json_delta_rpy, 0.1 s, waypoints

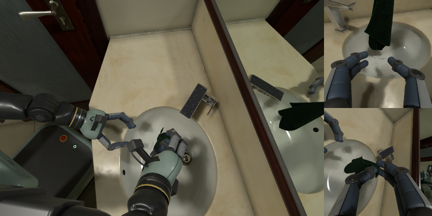R 437 -551 1020, 71 15 -69, 69 -37 62, 0, tips 0 -6 146, 12 4 147, -12 4 147. L 401 -422 871, 31 -77 -56, -93 -37 0, 44, tips 0 31 146, 12 -30 147, -12 -30 147. Camera 346 -554 1451, 32 14 -94, 54 -84 6

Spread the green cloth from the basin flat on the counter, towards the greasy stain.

{"right": {"position": {"x": -0.3, "y": 0.0, "z": -0.3}, "rotation": {"roll": 0.3, "pitch": 0.3, "yaw": -0.2}, "thumb": {"thumb_x": 0.0, "thumb_y": 27.7, "thumb_z": -17.5}, "index": {"index_x": 0.0, "index_y": -22.8, "index_z": -12.6}, "middle": {"middle_x": 0.0, "middle_y": -22.8, "middle_z": -12.6}}, "left": {"position": {"x": 0.5, "y": -0.4, "z": 0.2}, "rotation": {"roll": 0.6, "pitch": 0.4, "yaw": -0.2}, "thumb": {"thumb_x": 0.0, "thumb_y": 0.1, "thumb_z": 0.0}, "index": {"index_x": 0.0, "index_y": -0.1, "index_z": -0.1}, "middle": {"middle_x": 0.0, "middle_y": 0.5, "middle_z": -0.1}}}
